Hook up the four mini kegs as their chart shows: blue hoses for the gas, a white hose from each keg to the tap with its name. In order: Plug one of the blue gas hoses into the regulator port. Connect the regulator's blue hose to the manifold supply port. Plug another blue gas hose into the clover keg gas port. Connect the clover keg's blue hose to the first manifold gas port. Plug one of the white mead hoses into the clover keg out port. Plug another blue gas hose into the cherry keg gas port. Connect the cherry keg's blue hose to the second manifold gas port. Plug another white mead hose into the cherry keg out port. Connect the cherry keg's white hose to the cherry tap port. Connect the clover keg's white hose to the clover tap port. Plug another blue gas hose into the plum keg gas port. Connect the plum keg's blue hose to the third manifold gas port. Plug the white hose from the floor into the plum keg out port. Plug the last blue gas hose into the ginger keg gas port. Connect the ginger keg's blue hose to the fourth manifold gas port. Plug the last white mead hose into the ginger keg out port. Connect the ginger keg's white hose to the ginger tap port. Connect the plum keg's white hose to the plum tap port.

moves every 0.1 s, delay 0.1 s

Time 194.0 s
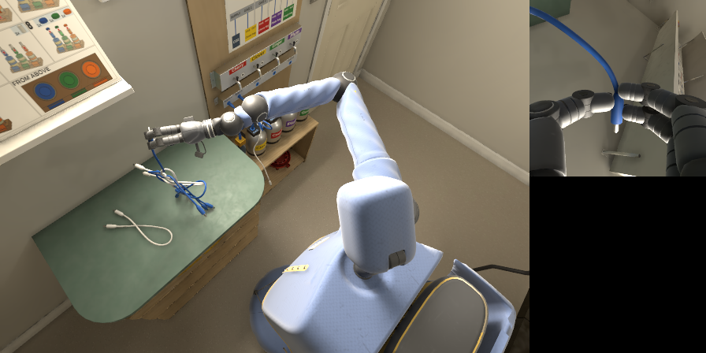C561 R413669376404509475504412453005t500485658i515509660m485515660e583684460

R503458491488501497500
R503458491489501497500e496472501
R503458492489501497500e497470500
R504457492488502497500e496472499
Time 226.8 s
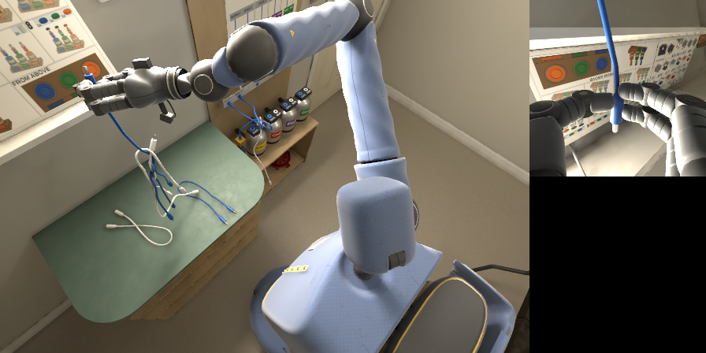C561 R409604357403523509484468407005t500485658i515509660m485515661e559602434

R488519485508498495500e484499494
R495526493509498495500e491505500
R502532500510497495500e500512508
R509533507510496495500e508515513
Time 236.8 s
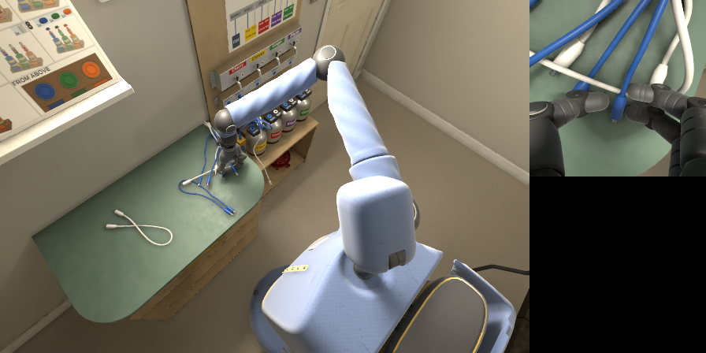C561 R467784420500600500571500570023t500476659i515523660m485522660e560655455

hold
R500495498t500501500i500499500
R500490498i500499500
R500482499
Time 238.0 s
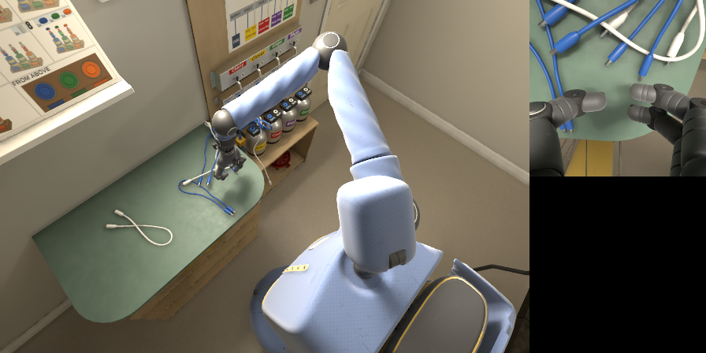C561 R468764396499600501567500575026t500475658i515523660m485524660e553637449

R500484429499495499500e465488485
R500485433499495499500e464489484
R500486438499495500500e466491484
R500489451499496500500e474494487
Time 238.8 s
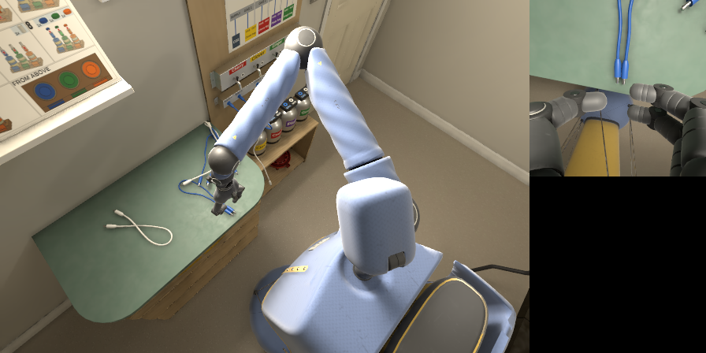C561 R470756360500600500559500581026t500475658i515523660m485524660e532629437

hold
hold
hold
R500500499
hold
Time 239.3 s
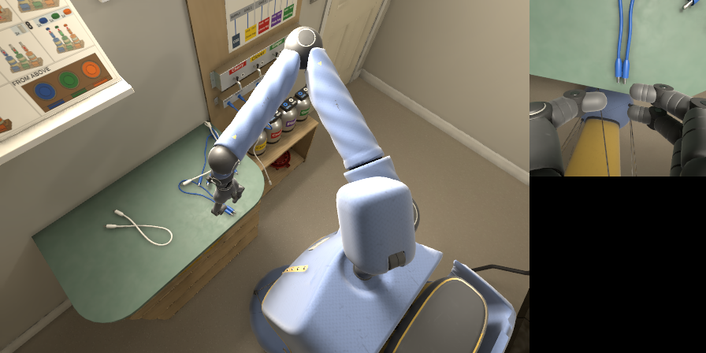C561 R470756359500600500559500581026t500475658i515523660m485524660e532629438

hold
hold
R493505503500498500500
R487511509500497500500
R479519515500495500500
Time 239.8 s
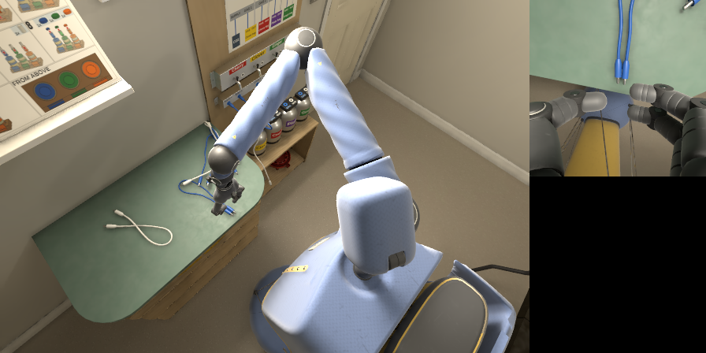C561 R468758361500600500558500582026t500475658i515523660m485524660e531632438

R474524519500494500500
R471528521501493500500e487520500
R470528522501493500500e487518499
R471528521501493501500e488518499
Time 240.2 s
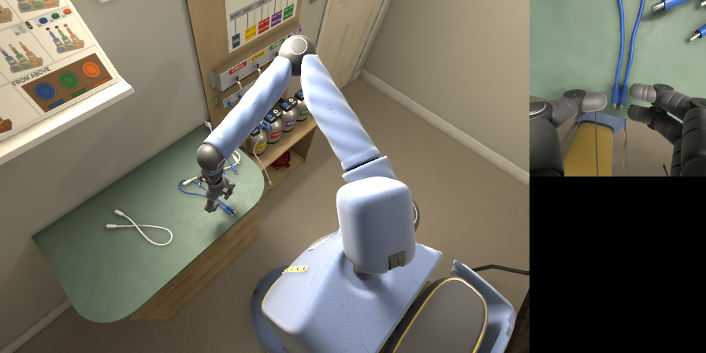C561 R458767368501600499552500586026t500475658i515523660m485524660e528637438

R474526520501493501500t500501500
R482523514501495501500i500499500m500499500
R489520507500497501500
R496517502
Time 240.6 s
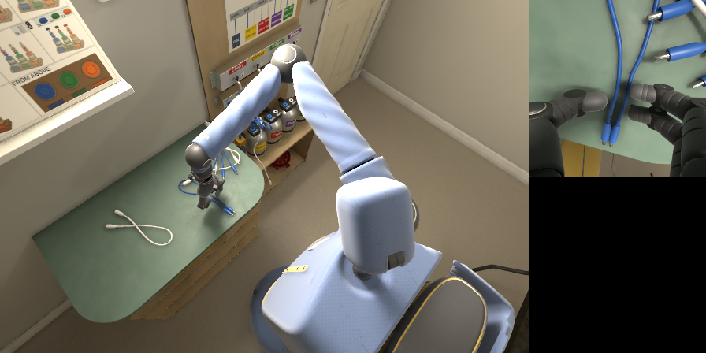C561 R447779376501600500543500590025t500476658i515523660m485523660e522646437

R499515500
R500511498
R500508498
hold
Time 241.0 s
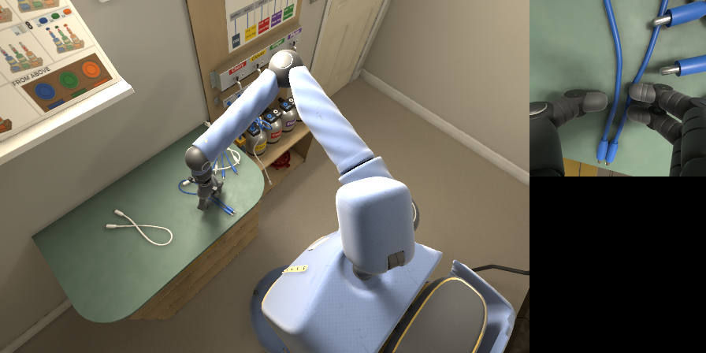C561 R446785377500600499542500591024t500476658i515523660m485523660e521650437

Ri500500501
hold
Rm500500501
Ri500501501m500501501
Rt500502499i500499500m500499500
R500500498500500500500t500503500i500498501m500498501
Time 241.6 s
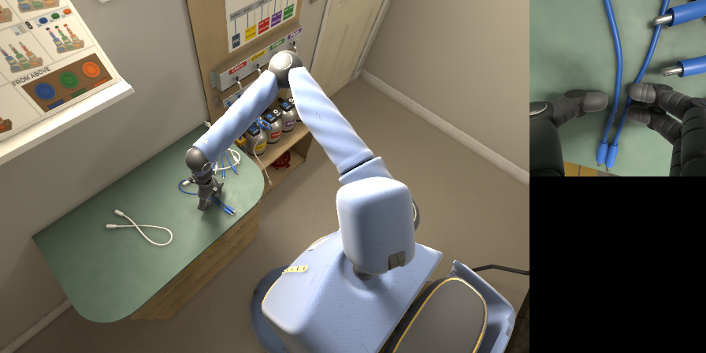C561 R446785377500600500543500590024t500476658i515522659m485522659e521650437

Rt500505500i500496501m500496501
R500499498m500496501
Rt500503501i500496501m500496501
Rt500503500i500495500m500495500
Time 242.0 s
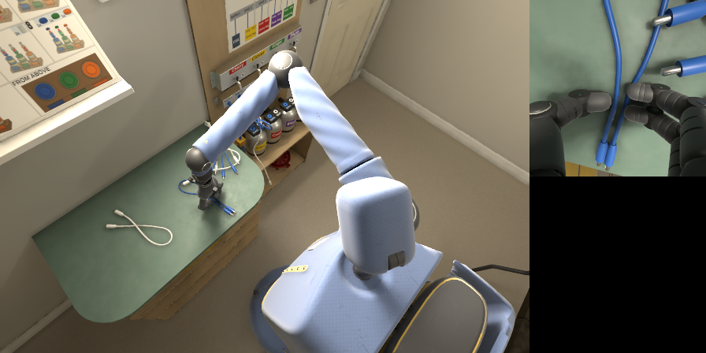C561 R446785377500600500543500590016t500481658i515520660m485519660e521650437

Rt500503500i500495500m500495500
R500499498t500503500i500495500m500495500
Rt500503500i500495500m500495500
Rt500504500i500495500m500495500
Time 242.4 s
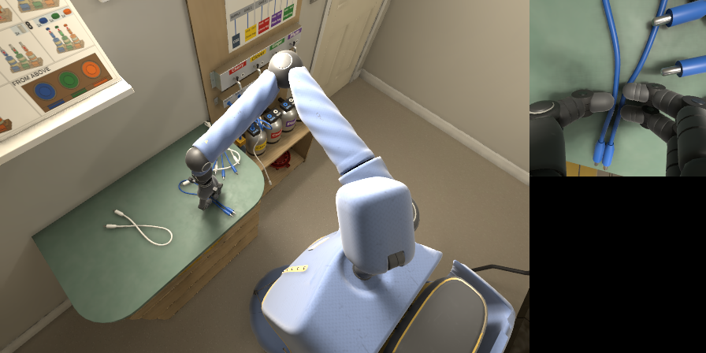C561 R446785377500600500543500590008t500484659i515515660m485514660e521650437

Rt500504500i500495500m500495500
Rt500504500i500495500m500495500
Rt500505500i500495500m500495500
Rt500500499i500494499m500499499
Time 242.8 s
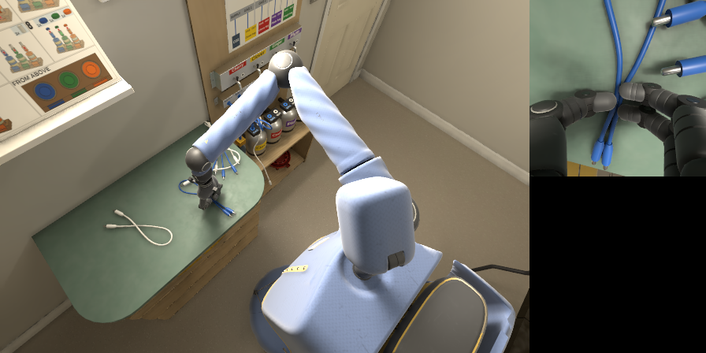C561 R446785377500600500543500590001t500487660i515511661m485511661e521649438

Rt500501499i500499499m500498499
Rt500505496i500497497m500495497
R500499498t500509495i500495497m500492496
Rt500511493i500493496m500490495
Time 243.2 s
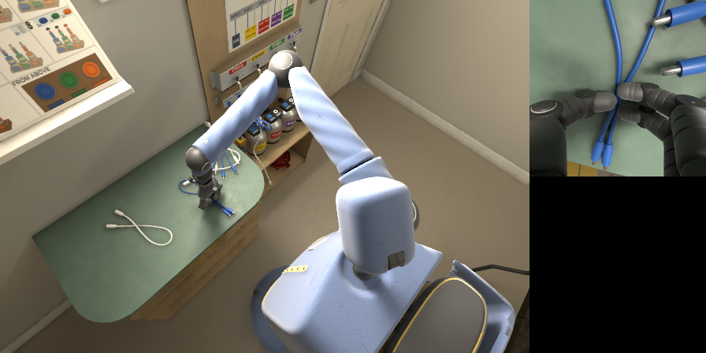C561 R446785377500600500543500591000t500488659i515507659m485511661e521649437

Rt500510494
hold
hold
R497499495500506500500i500498500
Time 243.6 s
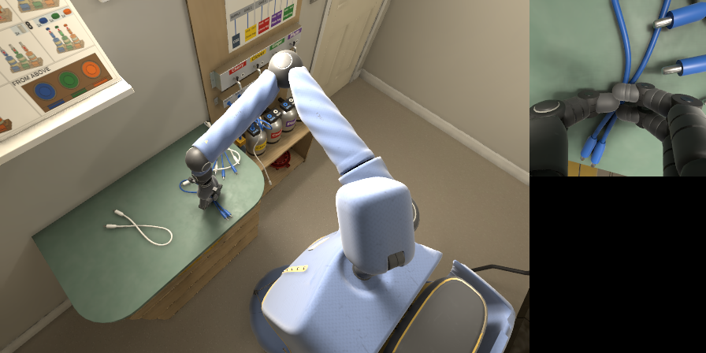C561 R446785376500600500542500591000t500491658i515503657m485509660e521649437

R493500490500512500500t500512492i500495497m500488493
R490500485501518500500t500515490i500492496m500485492
R489500483501522500500t500515489i500492495
R490499484501520500500t500515489m500484491
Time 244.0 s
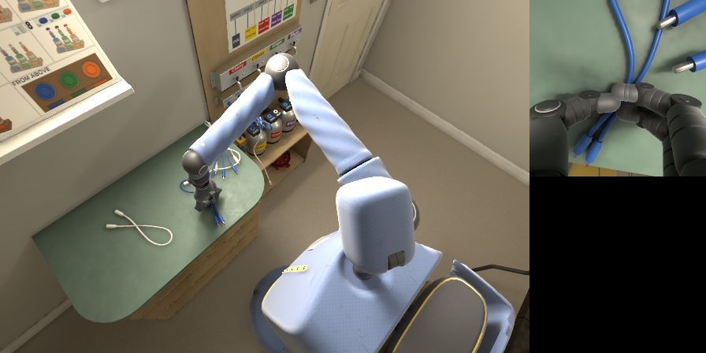C561 R443785372500600500562500578000t500492658i515501657m485509660e517652435

R492499487500516501500m500484491
R496500492500509501500t500508493i500499498m500491494
R499500497t500494500i500512502m500504498
Rt500484502i500516503m500513500
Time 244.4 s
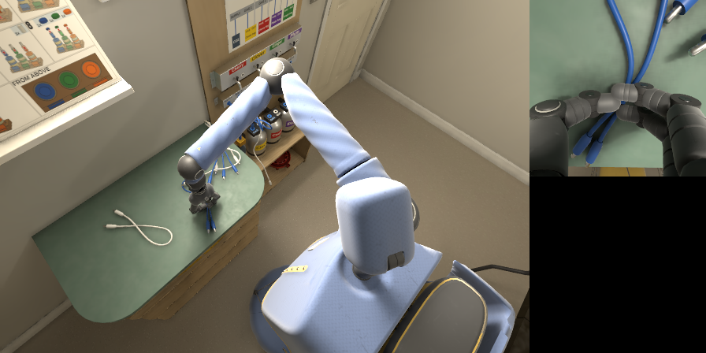C561 R441785368500600500573500568000t500491657i515504656m485509659e515654434

Rt500482503m500515501
Rt500488501i500518503m500514501
Ri500517503m500510501
Ri500516503m500507501
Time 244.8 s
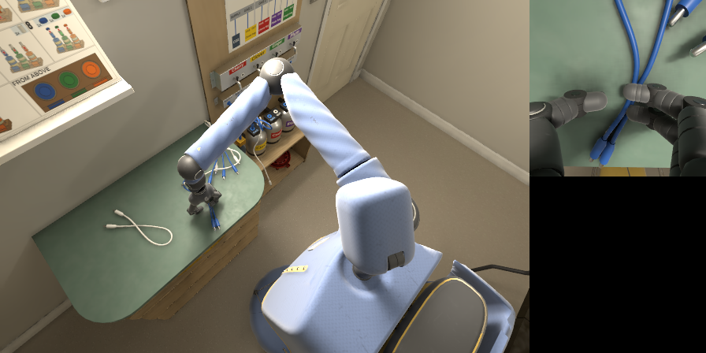C561 R441785368500600500573500568024t500475659i515518658m485524660e514654434

Ri500512503
Ri500510503m500501500
R500499499t500501500m500498500
R501494499i500507503m500496500
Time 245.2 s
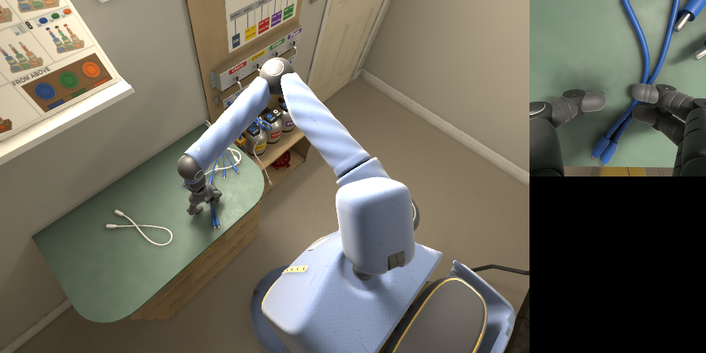C561 R441785368500600500573500568031t500474659i515527659m485530660e514654434

R501486498i500505503m500495500
R504475495i500502502m500495499
R508467489i500494499e505477498
R518463478500499499500i500492498m500498500
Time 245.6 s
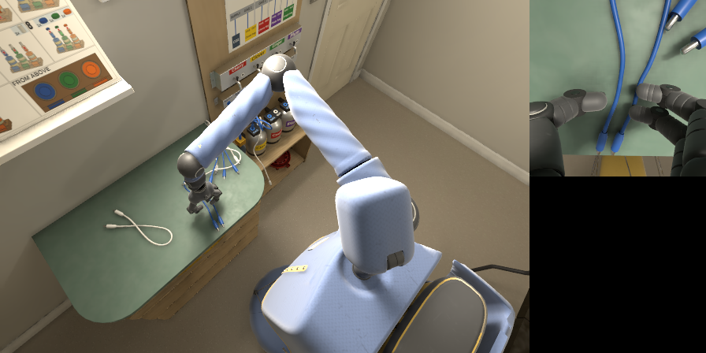C561 R443776367499600500573500568030t500475659i515530662m485525660e516648434

R526462467500498499500
R532463460500497500500
R533466460500497500500e503476494
R527473468500498499500e501470490
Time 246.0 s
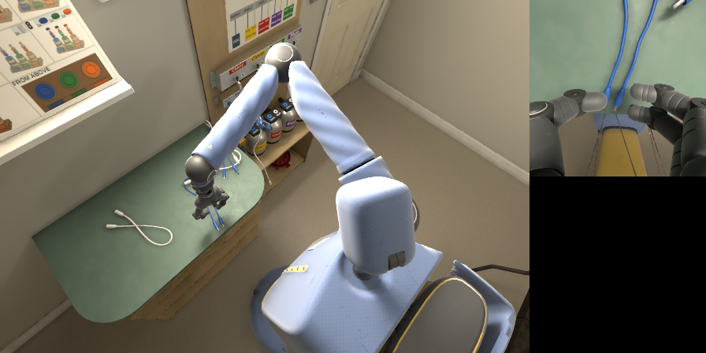C561 R454763354499600501571500570026t500475659i515524660m485524660e518640433

R518481477e500467487
R510490487499499498500e501478492
hold
hold
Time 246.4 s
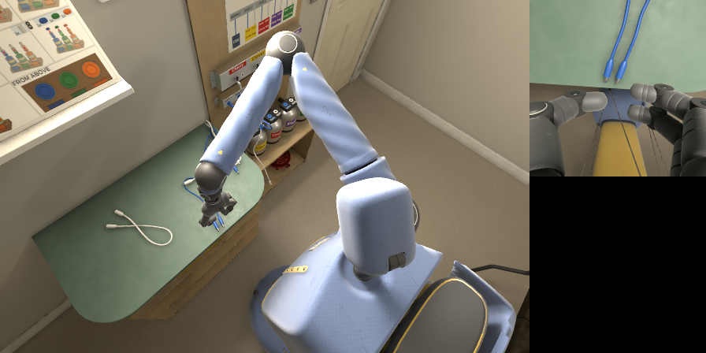C561 R461756347500600501570500572026t500475659i515524660m485524660e518627428

hold
R500499499500500500500
hold
R498503502500503500500
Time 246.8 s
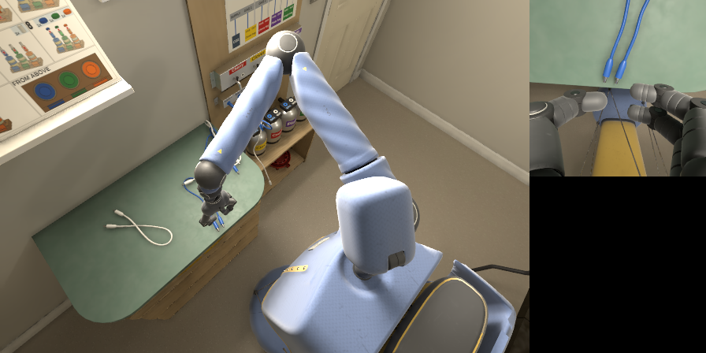C561 R461756347500600500570500572026t500475659i515524660m485524660e518627428

R496510510500508500500
R493520521500514500500
R489528530501520500500
R487533535501523501500
